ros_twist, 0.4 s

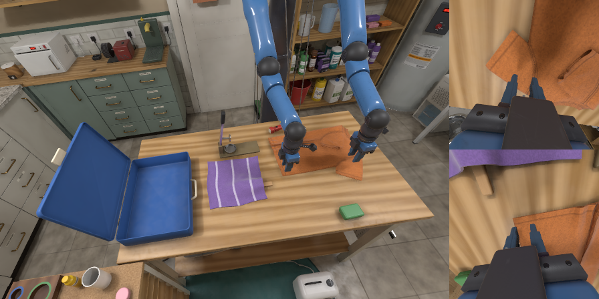R 630 -165 46, -1 0 -100, -100 0 1, 26. L 643 144 55, 0 0 -100, -100 0 0, 28. Base. Camera 1157 -458 837, -66 2 -75, 13 99 -8

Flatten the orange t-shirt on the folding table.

right_twist: {linear: {x: 0.000, y: 0.000, z: 0.002}, angular: {x: 0.00, y: 0.00, z: 0.00}}
right_gripper: {position: 0.026}
left_twist: {linear: {x: 0.000, y: 0.000, z: 0.002}, angular: {x: 0.00, y: 0.00, z: 0.00}}
left_gripper: {position: 0.028}
cmd_vel: {linear: {x: 0.000, y: 0.000}, angular: {z: 0.000}}
